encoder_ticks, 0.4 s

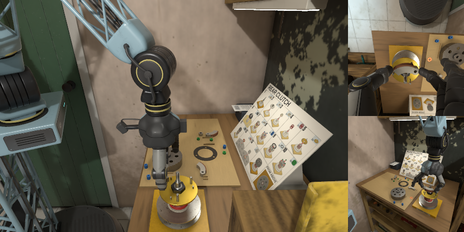R joints 68 26 26 117 -16 41 -98, 451 -411 184, 1 0 -100, 40 92 1, 65, tips 0 -46 176, 30 95 176, 0 43 178, -30 98 175. Torso joints 530. Camera 329 -831 570, 31 83 -46, 93 -37 -4
2820,2341,2340,3378,1863,2511,931,65,0,-46,176,30,95,176,0,43,178,-30,98,175,530

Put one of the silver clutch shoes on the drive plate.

2811,2356,2330,3384,1846,2487,936,50,0,-32,174,30,95,176,0,22,174,-30,98,175,530
